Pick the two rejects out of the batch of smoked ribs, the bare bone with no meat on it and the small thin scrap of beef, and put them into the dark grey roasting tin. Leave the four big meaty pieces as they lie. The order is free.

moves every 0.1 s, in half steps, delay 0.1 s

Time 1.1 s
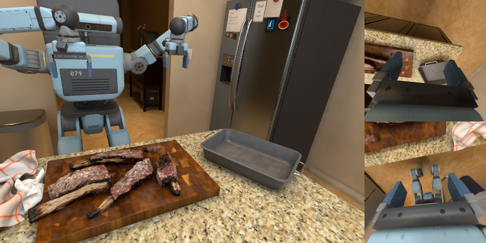C523 R414539431500600500410500456094e315509430 L501536507500600500590500544094e518480605

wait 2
L504498503
L512496505498498501500
L518496509496498502500
L523494513494498501500
L528490515492496502500
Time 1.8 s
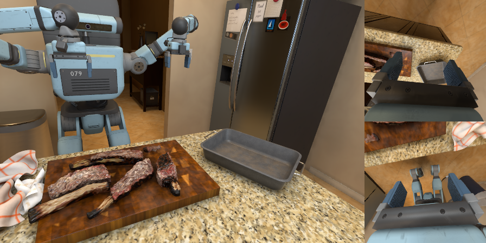C523 R414539431500600500410500456094e315509430 L504536509499600498589502545094e519481608

L534490518493496504500e507522535
L540492520492496502500e509526538
L541494524490494503500e511536544
L546496528489494506500e513544547
L550496531488496506500e514550549
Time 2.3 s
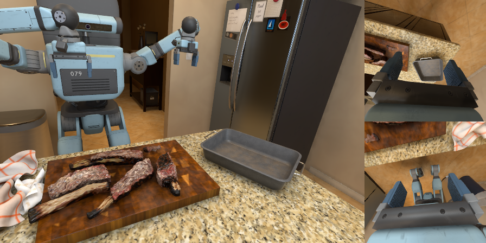C523 R414540431500600500410500456094e315509430 L514533514496599489587509549094e522489618

L551500530488496506500e516558548
L550506531486496507500e517568545
L549512529486496507500e518574543
L548518527486498507500e518580536
L545524522485500510500e517586529
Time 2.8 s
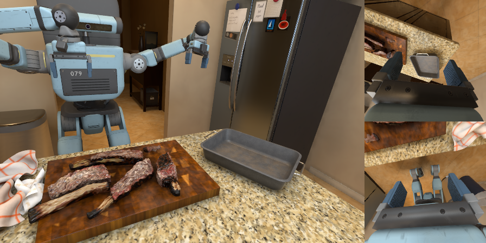C523 R414539431500600500410500456094e315509430 L528535523490596475584522550094e526507631

L541528515483502511500e517592520
L535534507485504510500
L528538497485506510500
L521542485485510510500e519604484
L513544473485512510500e518594473
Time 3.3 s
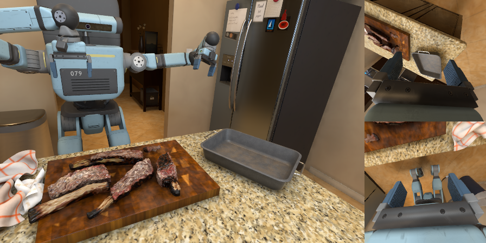C523 R414539431500600500410500456094e315509429 L538544525479590461583538542094e532535635

L502542461485514510500e516598458
L493538447484518508500e516598440
L482534435484520508500e514592427
L472528424485522506500e511578418
L459522416486524503500
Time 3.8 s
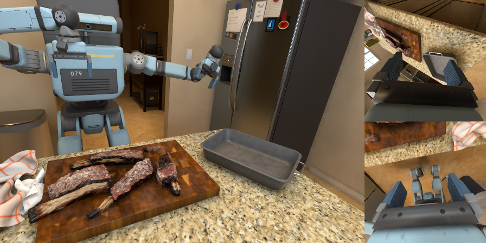C523 R414539431500600500410500456094e315509430 L536554511463581453584550521094e536562622

L450522407487528500500e505558396
L446534400489534497500e504536394
L442546401494540492500e502518400
L439550403496542488500e500506399
L433546406497542486500e498494404
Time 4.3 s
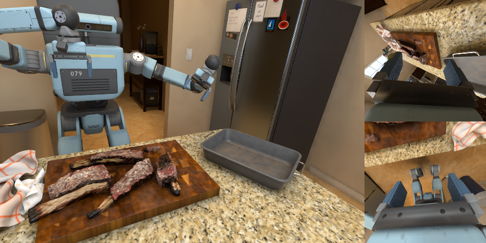C523 R414539431500600500410500456094e315509430 L522564484451578461587548488094e538575593

L429540411498542483500e495482403
L427536416497540481500e493476407
L429532424496540479500e490468411
L433528431498540479500e487462414
L438524437500538478500e485456418
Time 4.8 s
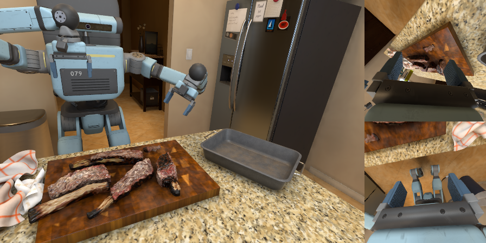C523 R414539431500600500410500456094e315509430 L502574460453586479582532452094e536570566

L445520445501534475500e483450423
L451516453501532475500e482450435
L458514458499532476500e480450440
L465512462501530475500e479448446
L474510466501526475500e478448448
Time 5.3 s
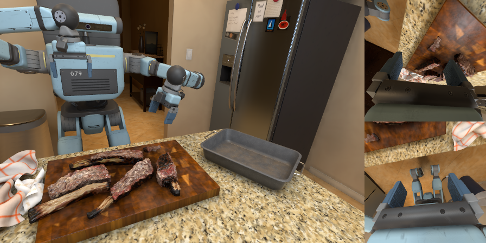C523 R414539431500600500410500456094e315509430 L487579446470595492567515427094e531557545

L479506473501524477500e480454461
L485504476501520479500e482456464
Re500500500 L489502479502518481500e482456469
L494500483502516483500e482464473
L497496486501514484500e485466479
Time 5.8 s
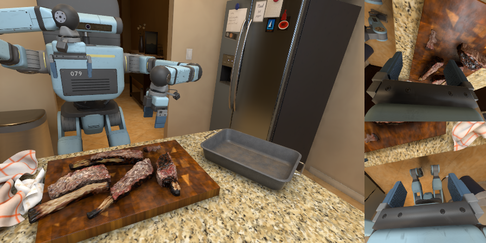C523 R414539431500600500410500456094e315509429 L483581439490599498552504415094e525544533

L499500489502510486500e486476482
L500498491502508490500e489478488
L499498494501506493500e491480491
hold
hold
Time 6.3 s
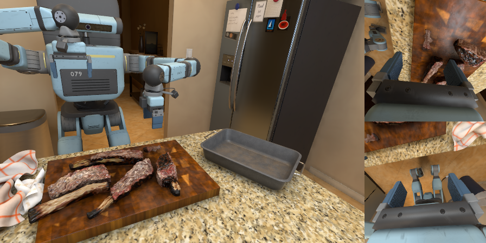C523 R414540431500600500410500456094e315509430 L482580436500600500544500410094e521537529

L502500499
hold
hold
L499510494500500500462
L498524488500502500500
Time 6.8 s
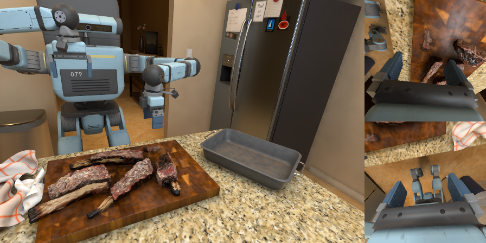C523 R414539431500600500410500456094e315509430 L482581436500600500544500410094e521537529

L498550488
L500572491
L500588496e500540496
L500590500e499536498
L501574502
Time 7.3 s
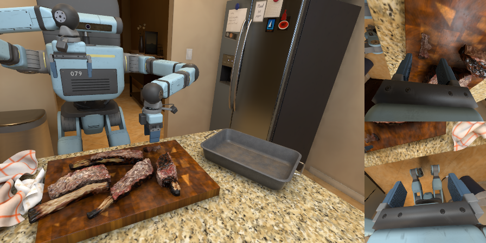C523 R414539431500600500410500456094e315509430 L482599434500600500544500410056e520544526

L500552500
L500532500
L501522502
L500510500
hold
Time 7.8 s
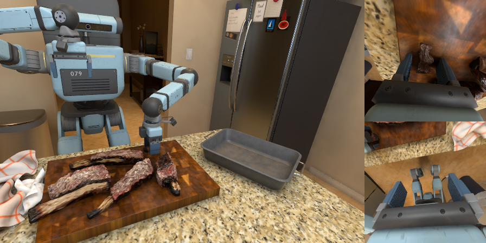C523 R414539431500600500410500456094e315509430 L482610434500600500544500410056e519551526

L500500500
L500500500500500500460
L500500500500500500460
L500500500500500500460
L500500500500500500466
hold
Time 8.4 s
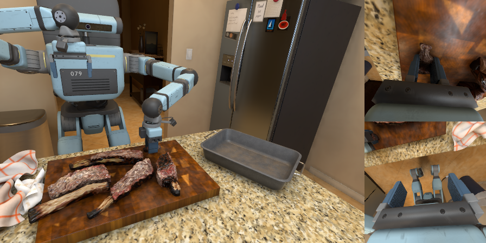C523 R414539431500600500410500456094e315509430 L482610434500600500544500410018e519551526

hold
hold
L500492500
L500484500
L500470500
L500458500
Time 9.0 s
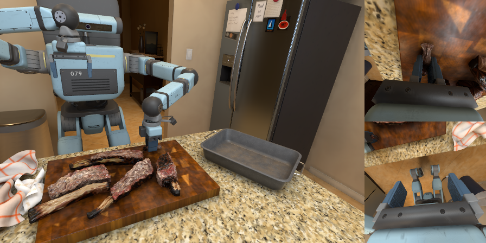C523 R414539431500600500410500456094e315509430 L482608434500600500544500410015e519550526

L500450500e503470501
L500450500
L500462500
L500478500
L500490500
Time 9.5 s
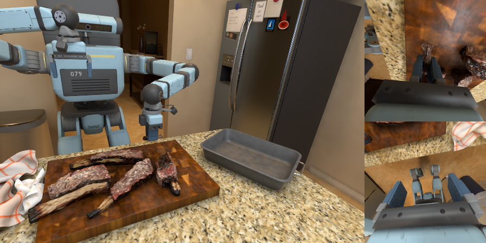C523 R414539431500600500410500456094e315509430 L482596434500600500544500410015e520544526

hold
hold
L500488500
L506476499
L525462501
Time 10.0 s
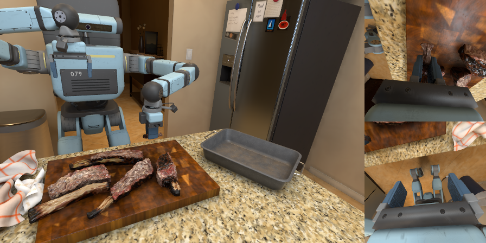C523 R414539431500600500410500456094e315509430 L482594434500600500544500410015e520543526

L547456503
L574464504
L595478505e519486528
L604492505e517490525
L604498505e515500519
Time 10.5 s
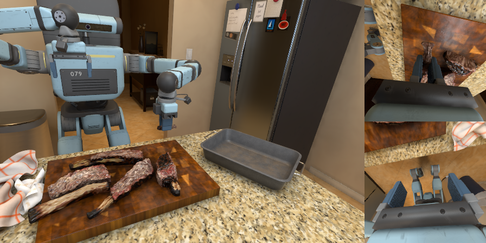C523 R414539431500600500410500456094e315509430 L498585435500600500544500410015e523539531

L602502506e513504520
L604500505e509502513
L604500505e505502506
L601500504e502502504
L601502504e498502496
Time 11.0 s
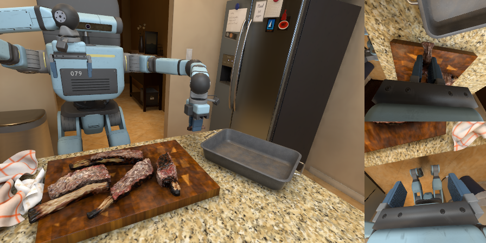C523 R414539431500600500410500456094e315509430 L525585436499600500544500410015e526540536

L604506505
L597522504
L587544502
L566568502
L543588500
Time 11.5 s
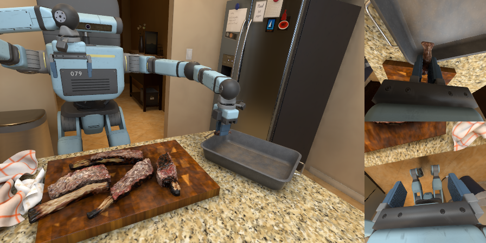C523 R414539431500600500410500456094e315509430 L555590437499600500544501410015e524543532

L522594500e487538484
L507588501
L499568498
L498550501
L500532500
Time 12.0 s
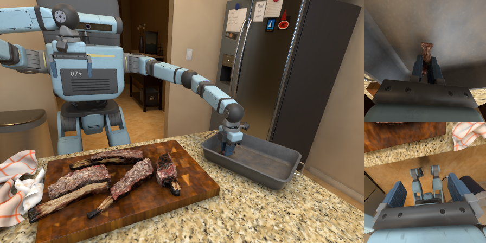C523 R414539431500600500410500456094e315509430 L561613438500600500544500410015e521554528

L500520500500502500535
L497510499
hold
hold
hold
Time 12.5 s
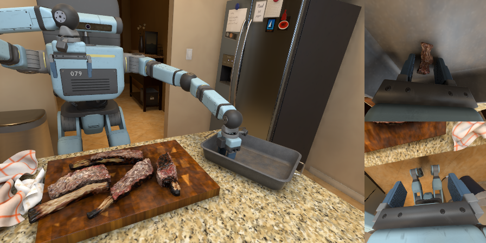C523 R414539431500600500410500456094e315509430 L561618438500600500543500410050e520557528

hold
R503504489 L500488500
R508512476500504500500 L500474500
R515520459501514497500 L500450500
R522528442502524495500 L500428500500500500496
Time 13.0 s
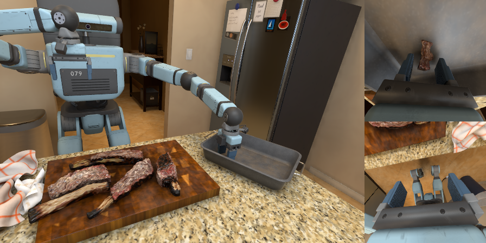C523 R415541427500600500409500458094e316510429 L561614438500600500543500410050e521555528

R523532432502530495500 L496408500501498497500
R524534429502534495500 L485402501503500496500e514446513
R526532428501536493500 L462410501503500496500e514448518
R526534428499536494460 L440426502503500496500e515460524
R527536430499536494460 L428452504503500496500e515474524
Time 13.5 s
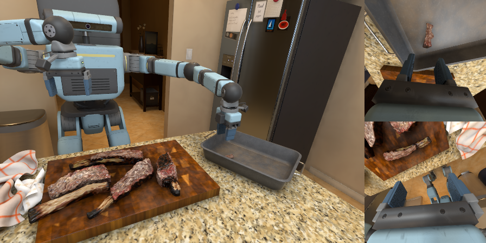C523 R422550408506600501401506488094e321515428 L555589438503600501543500410046e524543532

R526536428499536494460 L428478504503500496500e511484517
R526538428498536492460 L445492502e506490511
R525540431498536492476 L464500500
R525542431497536495500 L485502501
R525542431496536493500
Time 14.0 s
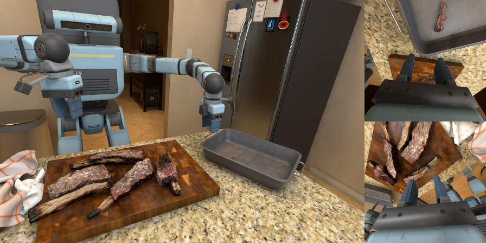C523 R429561388512599498403512522038e330522428 L540584438505600502543500410046e527539537

R524544433496536493500
R521546433496536493500
R522550434495536494500
R522554439495536494500
R521558444495536494500
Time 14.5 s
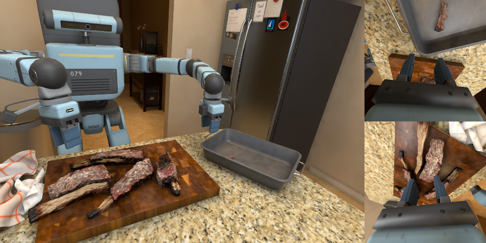C523 R435574370516598490417518553038e344531430 L540584438505600503543500410046e527539537

R517564451495536496500
R514568461495532496500
R510568472494528497500
R504552487495518498500
R503532496
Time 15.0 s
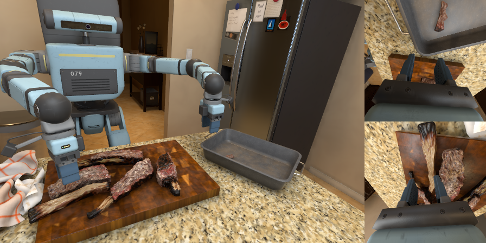C523 R439592359515597482437523574038e358542435 L540584438505600503543500410046e527539537

R500516500
hold
hold
hold
R501508497
R501520497
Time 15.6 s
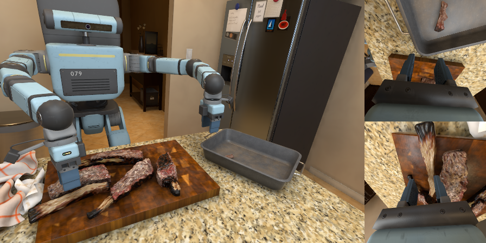C523 R439595359515597481438524575038e358544435 L540584439505600503543500410046e527539537

R502538499
R500550500
R500546500
R500534500
R501526502
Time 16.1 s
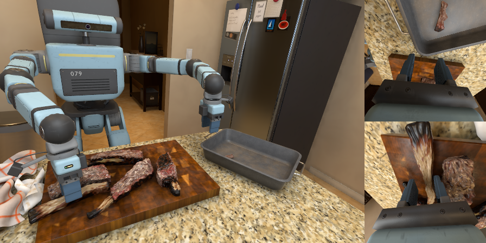C523 R439604358515597481438524575038e360550436 L540584438505600503543500410046e527539537

R500520500
R500514500
hold
hold
R500506500500500500462
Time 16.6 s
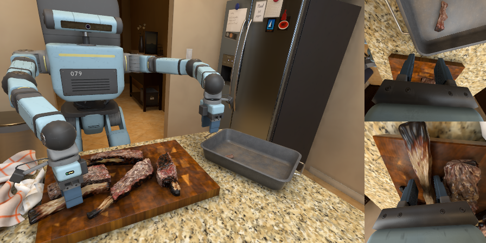C523 R439608358515597481438524575038e361552437 L540584439505600503543500410046e527539537

hold
hold
R500504500
R500500500
R500492500
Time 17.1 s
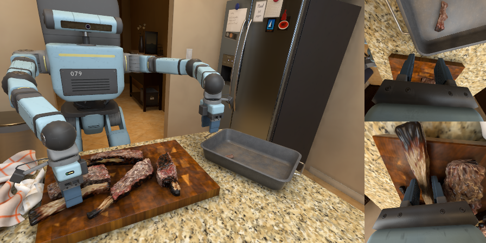C523 R439608358515597481438524575029e361552437 L540584439505600503543500410046e527539537

R500478500
R500462500
R501450502
R500444500
R500454500
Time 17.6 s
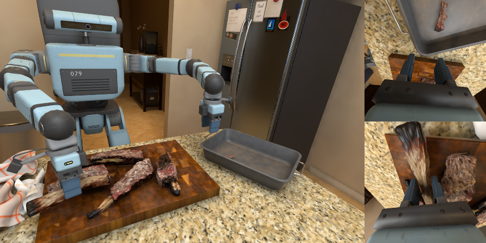C523 R439600358515597481438524575029e360548436 L540584439505600503543500410046e527539537

R500468500
R500484500
hold
hold
hold
R499486503
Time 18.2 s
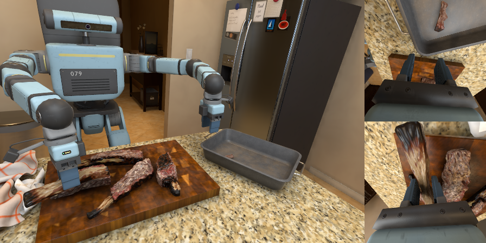C523 R439594358515597481438524575029e359544436 L540584438505600503543500410046e527539537

R504472507
R513460525500502500500
R527456547500504500500
R540464569500506500500e487462496
R551480586502508499500e494468501
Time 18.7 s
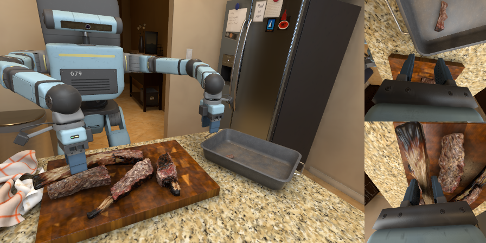C523 R444585366515597480440525576029e356539434 L540584438505600503543500410046e527539537

R552492592500508500500e504474503
R552498592500508500500
R554498591502508499500
R555500593502508499500
R555500593500508500500
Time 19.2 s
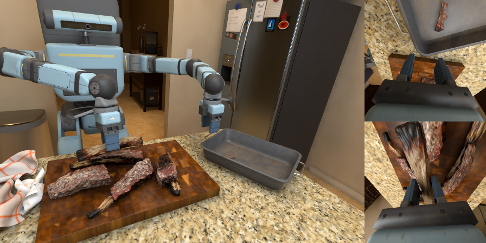C523 R458584391514597480447524581029e358532436 L540584438505600503543500410046e527539537

R554498591500508500500
R552498592500508500500
R552498592500508500500
R554502591500508500500
R554510591500508500500
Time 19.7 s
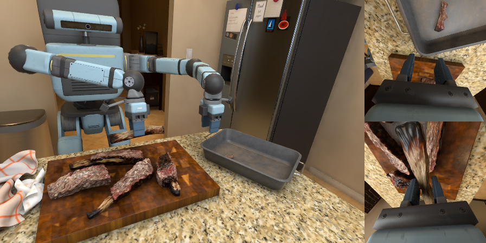C523 R473584417512597478454524585029e368530442 L540584438505600503543500410046e527539537

R549530585500508500500
R542552573500506500500
R528572551502504499500
R517580529 L499500498
R506570512500500500500
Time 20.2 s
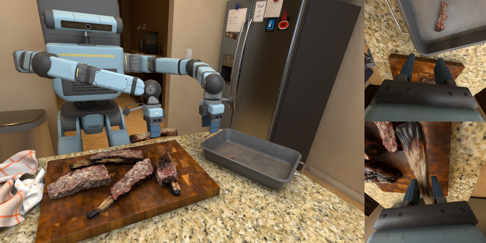C523 R485597436510597478459524588029e380535451 L540584439505600503543500410046e527539537

R503550505
R501532502
R498520501500500500517
R497510499
hold
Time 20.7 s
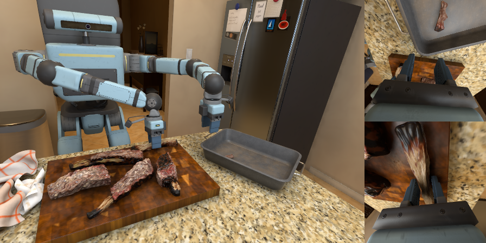C523 R485608438510597478458524588029e383543453 L540584438505600503543500410046e527539537

hold
hold
hold
R501490497
R499472498 L498500501
R496444502 L489500501
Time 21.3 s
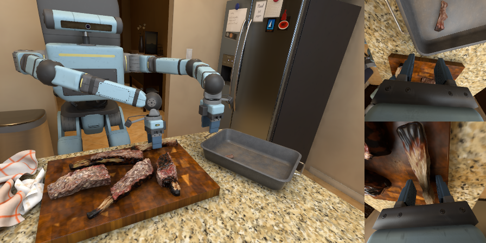C523 R485607437510597478458524588046e383542453 L540584438505600503543500410046e527539537

R488422504 L473498500
R471412508 L448498500501500497500
R452412516500500500540 L425500498
R430426521500500500540e432430461 L407500499503500496500e495492494
R412444525500500500540e419436456 L398500499503500496500e492490488
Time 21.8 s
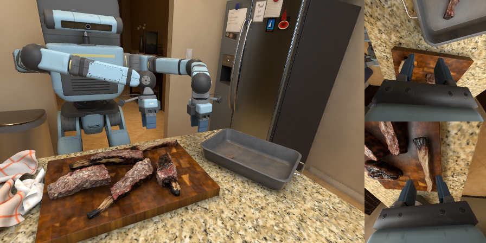C523 R477585440510597478459525588046e375529448 L526584438506600503543500410046e527539537

R403460530500500500540e413448457 L394498499503500496500e487492484
R399472532503500501525e413458462 L394500499503500496500e485494479
R397476531 L394508500503502496500e483498475
R398476530 L399516500503500496500e480504470
R406476528 L417532500501500497500e482508473
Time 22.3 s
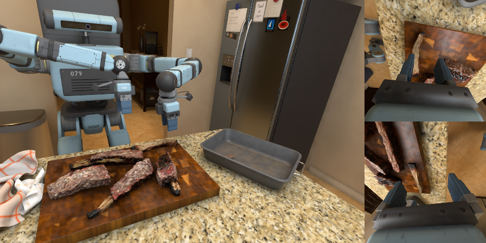C523 R449575448511597478459525588094e351514437 L497585438511599505543500410046e523537532

R418480524 L439546500501500497500e485514479
R442488519 L469544500502500499500
R467494510 L490530498
R485498506 L500516500
hold
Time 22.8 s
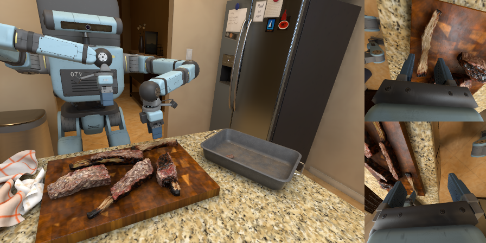C523 R433571453511597478459524588094e335509433 L485595438513599506543500410046e520540527

L500500500
hold
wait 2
L502508499
L502520499500498500500
L502538499
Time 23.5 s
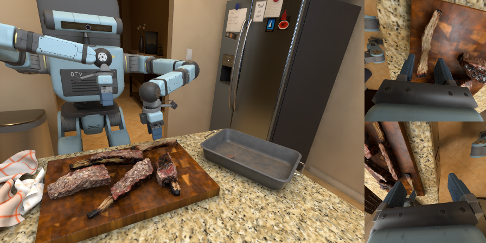C523 R433571454510597479459524588094e334509433 L485596438513599506543500410046e520541527

L500548500500498500500
L501546502
L500534500
L500524500
L500516500
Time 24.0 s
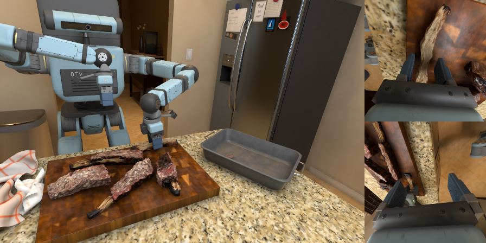C523 R433571453510597479459524588094e334509433 L486607438513599506544500410046e520547526

L500510500
hold
hold
L500498500500500500460
L500498500500500500460
